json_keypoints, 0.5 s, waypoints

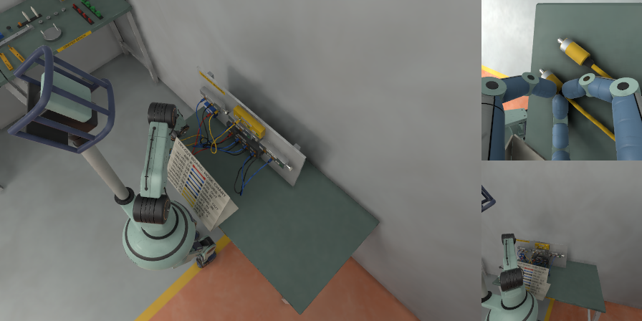R 215 400 767, -52 23 -82, 75 -33 -57, 8, tips 0 -15 131, 9 4 132, -10 4 132. Base. Camera 39 -494 2278, 28 32 -90, 73 -68 -2
{"arm": {"points": [278.0, 371.5, 865.4, 204.4, 404.3, 775.3, 225.6, 395.0, 759.1], "thumb": [0.0, -15.3, 130.7], "index": [9.2, 4.2, 131.9], "middle": [-10.1, 4.0, 132.0]}, "base": [0.0, 0.0, 0.000]}

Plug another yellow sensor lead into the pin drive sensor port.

{"arm": {"points": [278.6, 371.6, 890.8, 207.9, 403.1, 798.6, 222.8, 396.5, 787.1], "thumb": [0.0, -11.5, 129.8], "index": [1.1, 1.2, 127.9], "middle": [-2.1, 1.0, 128.1]}, "base": [0.0, 0.1, 0.000]}
